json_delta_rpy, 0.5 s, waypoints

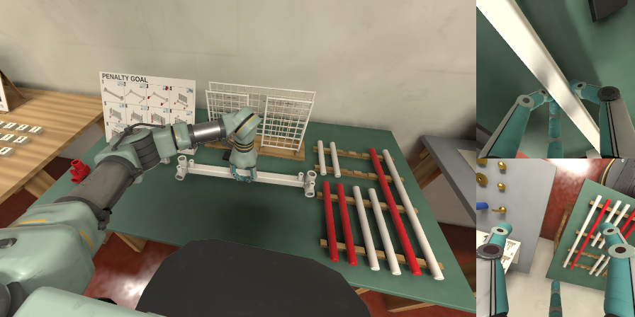R 487 -643 355, 0 0 -100, 21 98 0, 142, tips 0 -82 147, 71 41 147, -71 41 147. L 539 86 46, -1 0 -100, 100 0 -1, 19, tips 0 32 147, 0 -7 145, -10 -8 141. Base. Head 12 47. Camera 106 14 612, 67 14 -73, 20 -98 0

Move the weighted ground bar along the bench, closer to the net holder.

{"right": {"position": {"x": -0.1, "y": -0.4, "z": -0.2}}, "left": {"position": {"x": -3.4, "y": 3.6, "z": -9.6}, "rotation": {"roll": -0.7, "pitch": -1.3, "yaw": -2.6}, "grip": 0.02, "thumb": {"thumb_x": -1.0, "thumb_y": -31.9, "thumb_z": -16.0}, "index": {"index_x": -12.8, "index_y": 30.1, "index_z": -20.9}, "middle": {"middle_x": 18.2, "middle_y": 12.2, "middle_z": -13.7}}, "base": {"forward": 0.0, "left": -0.1, "turn_left": 0.0}}
